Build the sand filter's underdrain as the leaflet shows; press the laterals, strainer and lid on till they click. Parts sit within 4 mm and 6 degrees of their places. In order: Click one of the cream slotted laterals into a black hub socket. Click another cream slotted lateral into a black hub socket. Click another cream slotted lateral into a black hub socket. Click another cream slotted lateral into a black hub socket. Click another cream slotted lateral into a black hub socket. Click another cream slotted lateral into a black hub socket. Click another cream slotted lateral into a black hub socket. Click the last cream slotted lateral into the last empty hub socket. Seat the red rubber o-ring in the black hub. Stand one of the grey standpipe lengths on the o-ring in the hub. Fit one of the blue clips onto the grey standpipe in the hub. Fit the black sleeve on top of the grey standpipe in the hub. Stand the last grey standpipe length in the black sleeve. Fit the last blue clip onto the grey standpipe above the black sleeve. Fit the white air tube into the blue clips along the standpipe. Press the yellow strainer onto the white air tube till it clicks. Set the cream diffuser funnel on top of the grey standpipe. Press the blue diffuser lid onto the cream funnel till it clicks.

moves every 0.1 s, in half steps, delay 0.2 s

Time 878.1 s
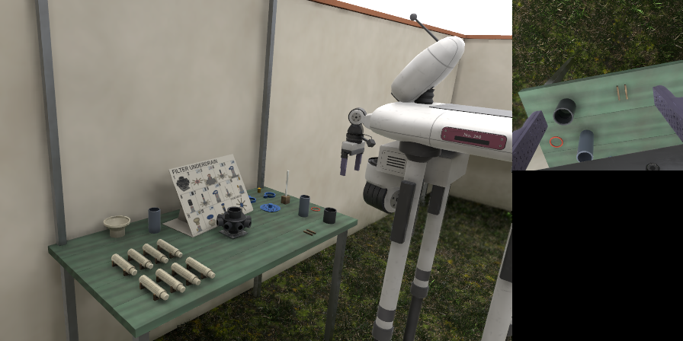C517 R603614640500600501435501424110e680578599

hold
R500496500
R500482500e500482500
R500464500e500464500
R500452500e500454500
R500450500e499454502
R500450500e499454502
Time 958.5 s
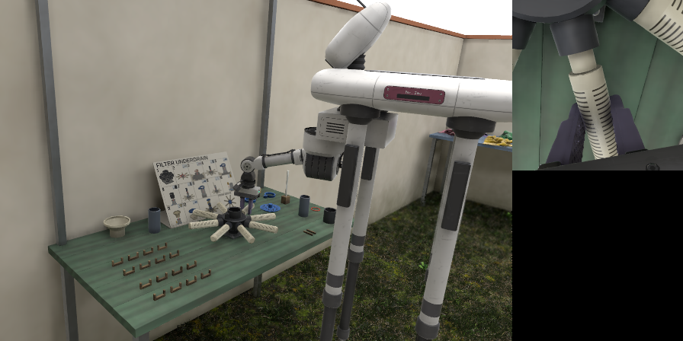C517 R497680671500600501406500535026e579596643

R489500473
R489500470
R487500468
R491500474
R496500486e496494502
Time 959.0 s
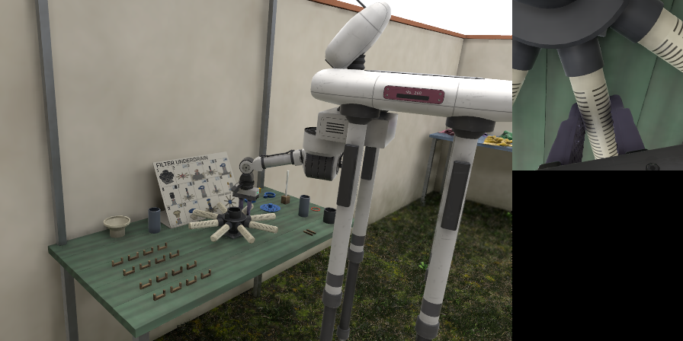C517 R496680668500600503407500536026e580596644

R500500497e496494502
R500500500e500500500
hold
hold
hold
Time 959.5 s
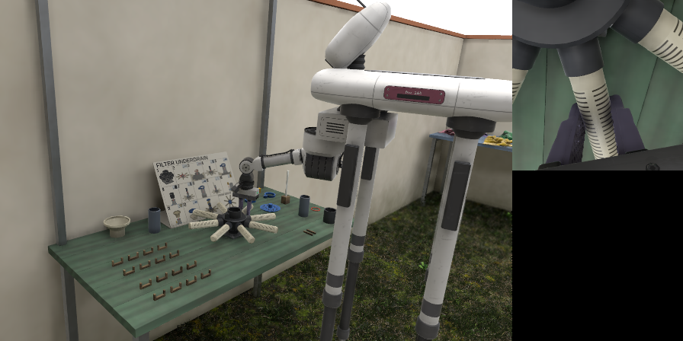C517 R496680668500600502406500535026e579595643

R498498496497500500516
hold
R500496497
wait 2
R500496500
R499486502
R500472500
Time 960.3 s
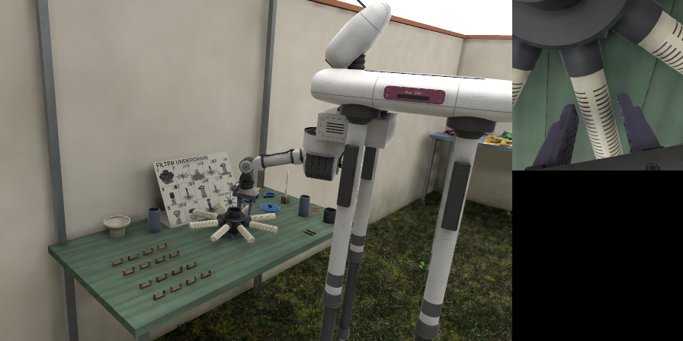C517 R496679668500600501406500535042e579595643

R500456500
R502448501
R500454500
R500468500
R500484500
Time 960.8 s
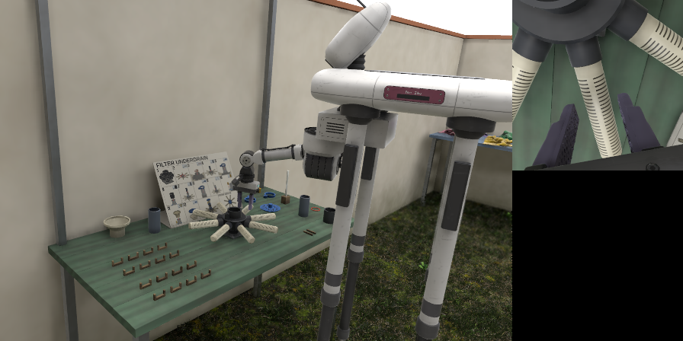C517 R496670668500600501406500535042e581590643

hold
hold
hold
B501499496
B507495483
B515490466
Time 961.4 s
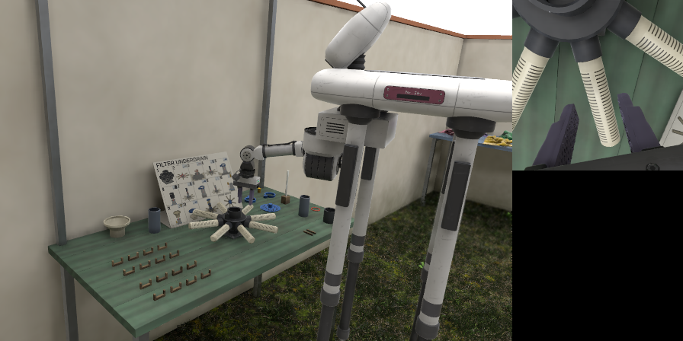C517 R497666669500600501407500536042e581589644

B522485450
B525482441
B527481437
B526483440
B522485449
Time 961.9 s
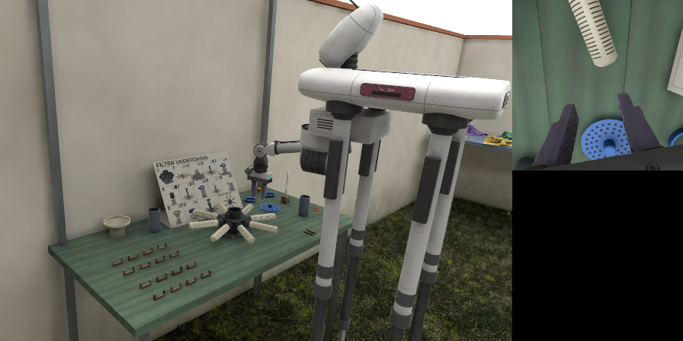C517 R520667702500600500416500554042e596589659

R498500499501500498500 B515489463
B508494480
hold
hold
hold
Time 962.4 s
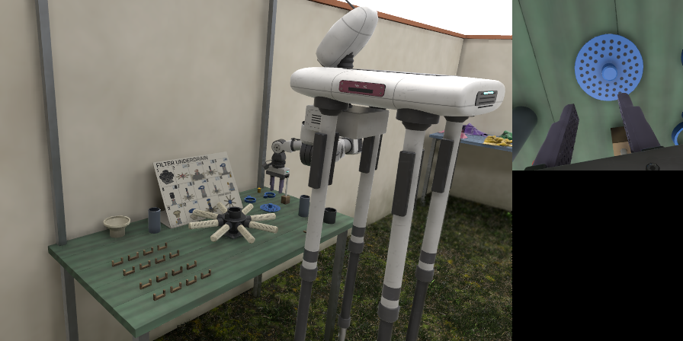C517 R533667717501600501421500562042e607589668

R502500501
hold
hold
R500496500
R503482500
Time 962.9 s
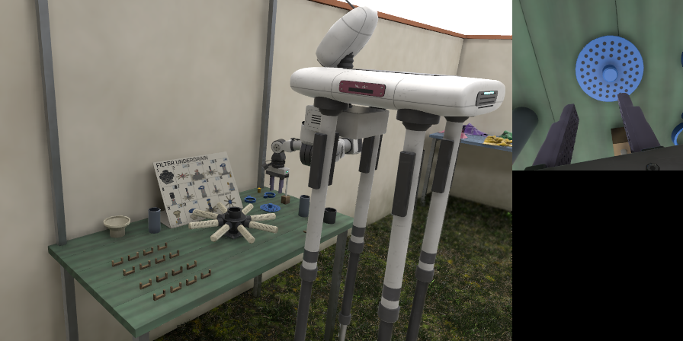C517 R533667716501600501421500561042e607589668

R507466501500498500500
R523460504500490500500
R545468506500482500465
R572496513500474500500e543488471
R592526514500466500500
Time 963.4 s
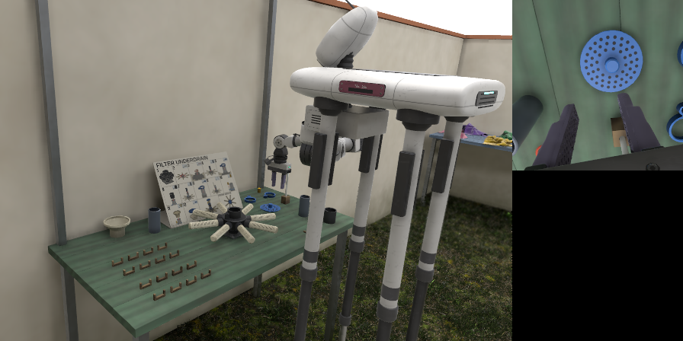C517 R540659717501600501416500554042e611586665

R608546517500460500500
R614556520500458500500e545524459
R617560519500456500500e539524460
R614556520500458500500e535522461
R601550516501462498500e526518472
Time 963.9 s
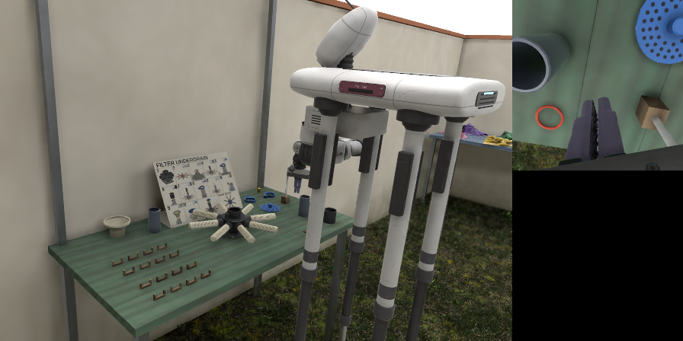C517 R569672722500600500402500519004e623590655

R583542512501468498500
R559526510500476500500
R539516506500486500500
R517510504
R504504501501498498500
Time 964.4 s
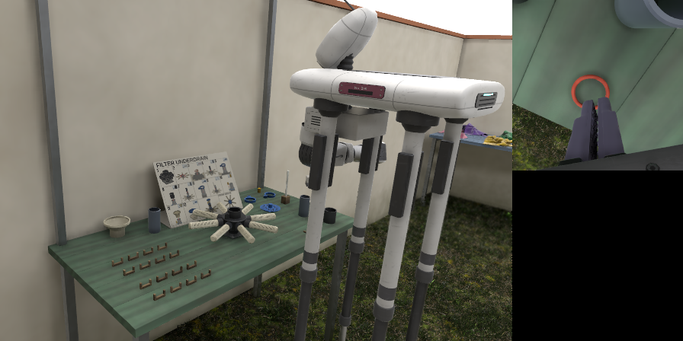C517 R587681724501600500400501497004e628594649

hold
hold
R500520500
R500540500
R498546499
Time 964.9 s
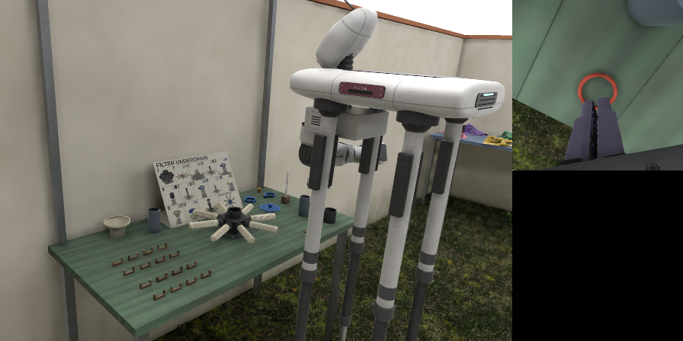C517 R587684724501600501400501496004e628595649

R498540499e492518504
R500526500e492508506
R502510501500500500515
hold
R500500500
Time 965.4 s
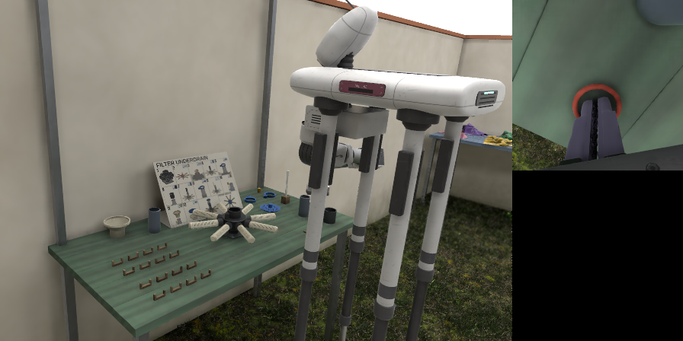C517 R587691724501600501400501496005e626599650

hold
hold
hold
R498480499
R498456499
R502426501
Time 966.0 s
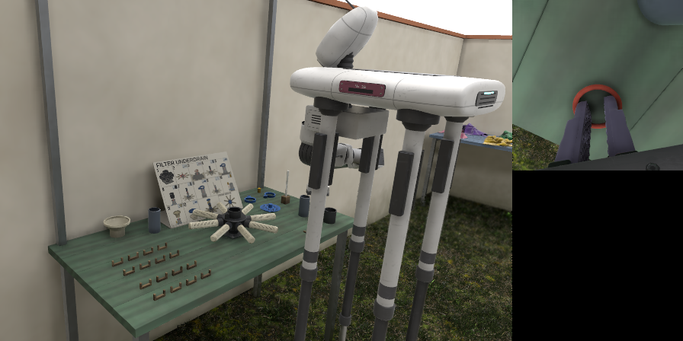C517 R587689724501600501400501496016e627599650

R500400500e512446495
R489382491e515434489
R477378481
R455400460
R431428440e505450491
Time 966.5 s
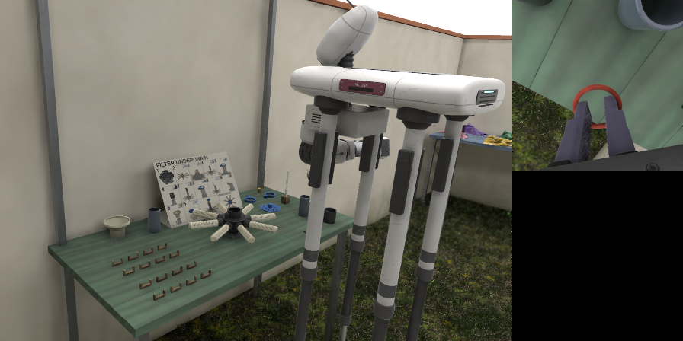C517 R583660722501600501400501496016e630585647

R411462426e498462499
R400486417e491482508
R396500413e486492517
R395508410e478500526
R394508412e475504534
